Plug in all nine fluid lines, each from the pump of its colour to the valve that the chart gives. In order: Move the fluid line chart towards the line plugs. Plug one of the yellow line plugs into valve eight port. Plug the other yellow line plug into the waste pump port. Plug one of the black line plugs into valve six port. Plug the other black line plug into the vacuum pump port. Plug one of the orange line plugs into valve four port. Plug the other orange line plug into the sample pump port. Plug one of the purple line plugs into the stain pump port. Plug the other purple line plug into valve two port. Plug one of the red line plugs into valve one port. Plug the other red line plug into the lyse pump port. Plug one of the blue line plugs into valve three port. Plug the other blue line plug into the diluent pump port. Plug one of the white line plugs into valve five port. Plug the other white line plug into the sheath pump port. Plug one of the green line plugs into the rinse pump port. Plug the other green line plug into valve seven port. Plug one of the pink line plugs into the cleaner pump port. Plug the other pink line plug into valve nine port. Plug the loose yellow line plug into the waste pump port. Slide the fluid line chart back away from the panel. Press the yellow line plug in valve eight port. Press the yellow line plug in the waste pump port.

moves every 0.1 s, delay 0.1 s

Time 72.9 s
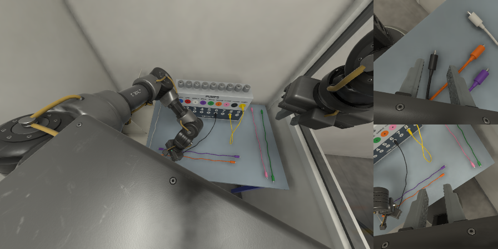C558 R563564298516594530588500453024e604474253 L468679303450583474453499588036e470583353 E528558

L494511495
L497509498
L499506499
hold
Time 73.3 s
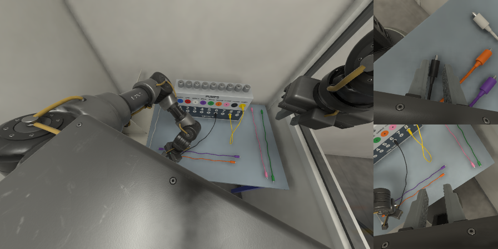C558 R563564298516594530588500453024e604474253 L467683302449582473452500588021e469587352 E528558

hold
hold
L500500500500499500492
hold
hold
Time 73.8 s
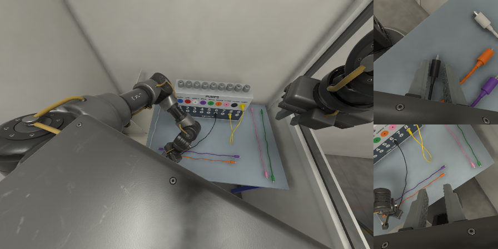C558 R563564298516594530588500453024e604474253 L467684302449582473452500588017e469587352 E528558

hold
L500501500
L500502500
L500504500
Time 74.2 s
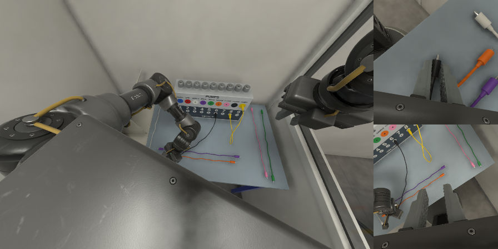C558 R563564298516594530588500453024e604474253 L467684302450582472452500587014e468587352 E528558

L500504500
L500504500
hold
hold
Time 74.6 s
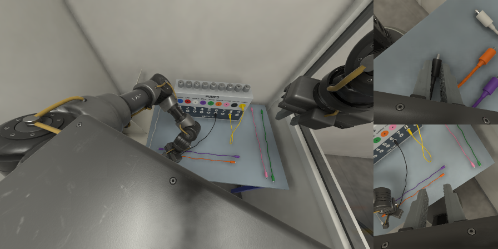C558 R563564298516594531588500453024e604474253 L467685302449582472452500588014e469588351 E528558

L500502500500500499493
L500502500500500499493
L500502500500500500493
hold
hold
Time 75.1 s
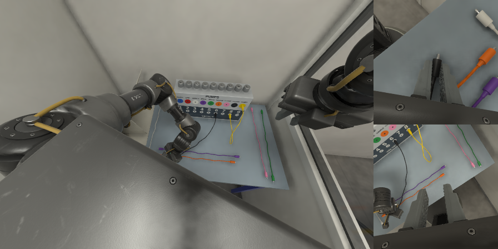C558 R563564298516594530588500453024e604474253 L467685302449582472452500588013e468588351 E528558

hold
L501493502501506499500
L505483505501513498500
L515472514500522497500
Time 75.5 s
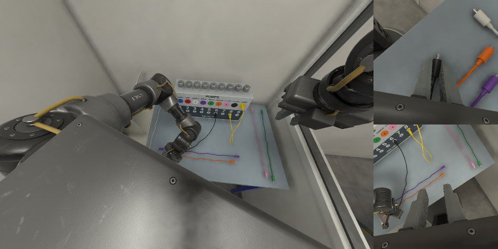C558 R563564298516594530588500453024e604474253 L467683302449582475456500590013e469588351 E528558

L526468523499527496500e538465500
L537469532499531495500e549453497
L544475537499532495500e549455492
L548481540499531496500e543464488
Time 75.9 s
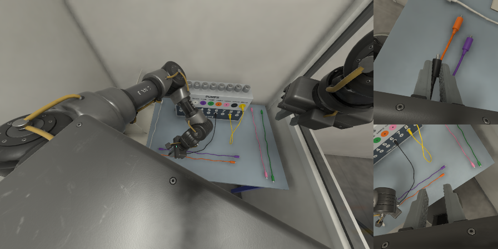C558 R563564298516594530588500453024e604474253 L478672312448585494492502600013e483575351 E528558

L549484540499531497500e538470485
L549486540500531498500e533475484
L550486539501532498500e532477482
L552486538502532499500e529479481
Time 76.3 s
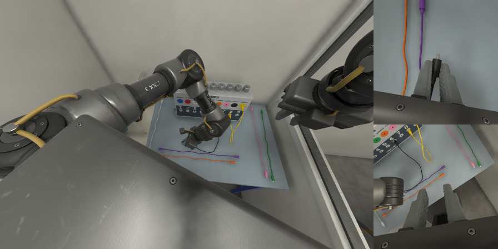C558 R563564298516594530588500453024e604474253 L497666328453587514534503594013e498562346 E528558

L553486536502532499500e525483482
L553486534502531500500
L554485535502532499500
L553484532501531499500e513485489
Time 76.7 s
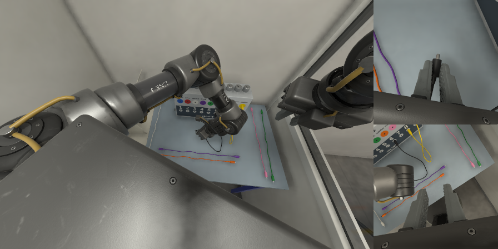C558 R563564298516594530588500453024e603474253 L518660342464587534570502571013e508555339 E528558

L554483531501531498500e505491496
L555483529501530498500e500496500
L555483528501530497500e499497502
L556484527502529497500e497500503
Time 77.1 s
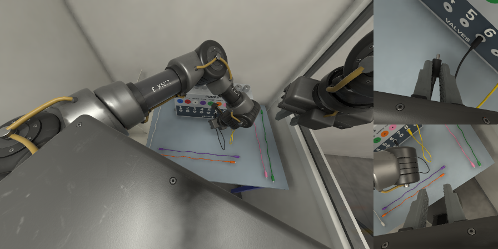C558 R563564298516594531588500453024e604474253 L540653354482587546593500537013e512551336 E528558

L557484526503527497500e496504503
L557484527504524498500e501510498
L554486527506521500500e506515492
L543490524506516501500e509517489
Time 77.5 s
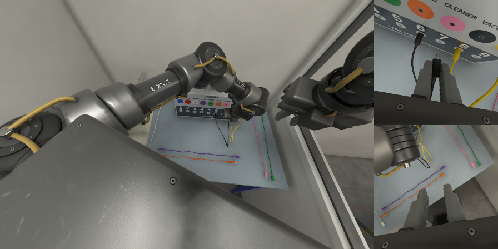C558 R563564298516594530588500453024e604474253 L562647364501585552600498502013e512552336 E528558

L528494518506510502500e508514489
L513497510e505508493
Le501504498
L499500501
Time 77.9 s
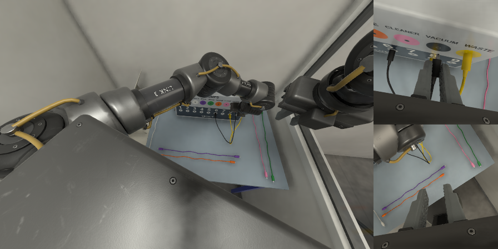C558 R563564298516594531588500453024e603474253 L572644370506582557599500490013e515557332 E528558

hold
hold
hold
hold
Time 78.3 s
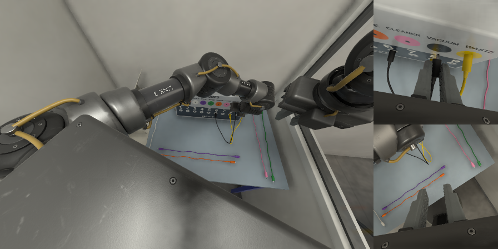C558 R563564298516594530588500453024e604474253 L572644371506582557599500490013e515557332 E528558

L499501501
L498501503
L499501506
L500500506
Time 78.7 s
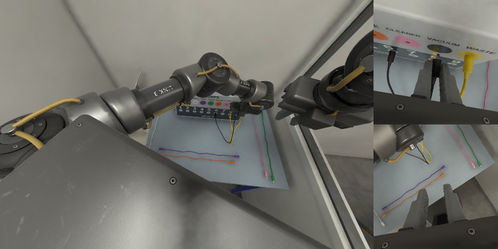C558 R563564298516594530588500453024e603474253 L571645371506582557599500490013e515558332 E528558

L501500506e498504501
L501499506e496506503
L500500506
L500501508
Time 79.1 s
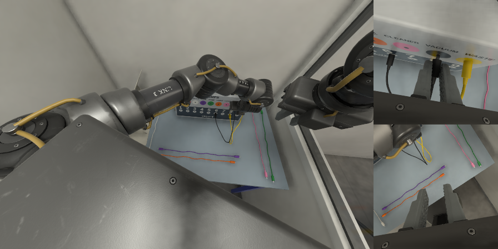C558 R563564298516594531588500453024e604474253 L572645374506582557599500490013e514559333 E528558

L500500509
L500500510
L501501512
L501501513
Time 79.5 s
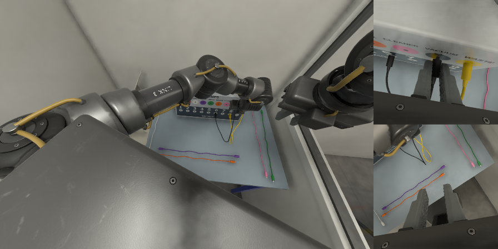C558 R563564298516594531588500453024e604474254 L572644375506583556599500490013e514559333 E528558

L501501514
L501501513
L501501514
hold
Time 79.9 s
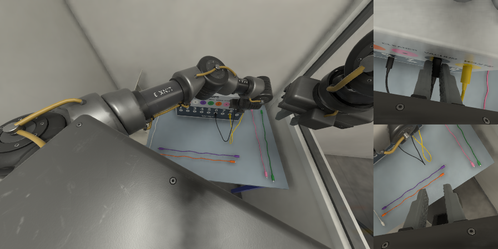C558 R563564298516594531588500453024e604474254 L572644377505583555599500490013e515560333 E528558

L501503504500500500500
L500502504501500500500
hold
hold
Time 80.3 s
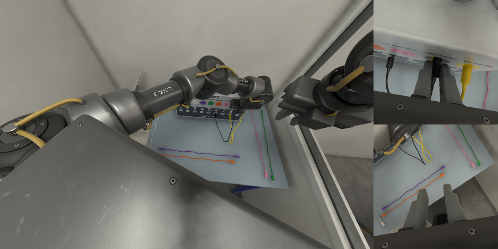C558 R563564298516594531588500453024e604474253 L572644375505583555599501490013e515560332 E528558

hold
hold
L500501504502500499500
L499500502
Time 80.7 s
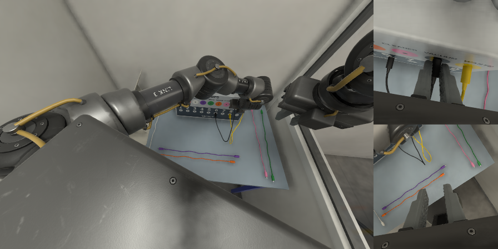C558 R563564298516594531588500453024e604474253 L572644376505583556599501490013e514560333 E528558

L499500499
L499500499501500500500
hold
hold
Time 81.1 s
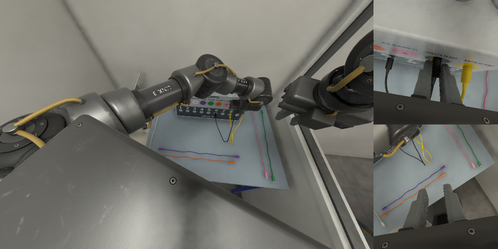C558 R563564298516594530588500453024e603474252 L572644375506582557599500489013e513559333 E528558

L499499499500500500512
hold
hold
hold
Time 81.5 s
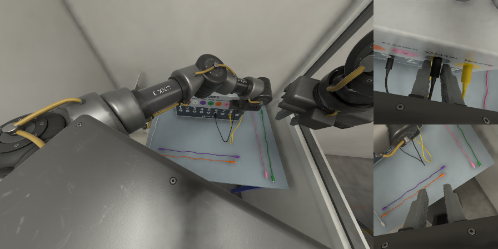C558 R563564298516594530588500453024e603474252 L572644375506582557599500489023e513559333 E528558

L500499498
L500494494
L497487490500499500500
L487482490500498500500
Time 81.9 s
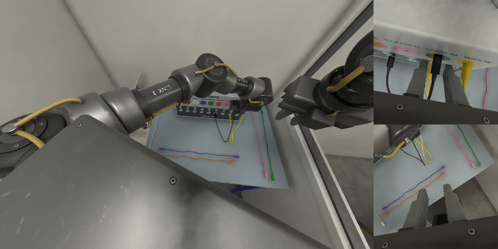C558 R563564298516594530588500453024e604474253 L572643373506582557599500489025e513559333 E528558

L474482491499497499500
L458489490498495499500e472484528
L445498488496492498500e470479528
L438511484494489497500e473477523
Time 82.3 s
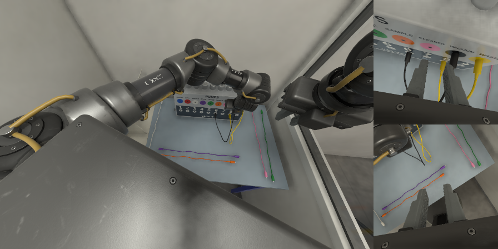C558 R563564298516594531588500453024e603474253 L560638369505583556600498494025e507553341 E528558

L437518481493487497500e477480519
Re500499499 L437522477492484498500e478490516
L438524475491481499500e479500515
L439525474491478499500e482503512
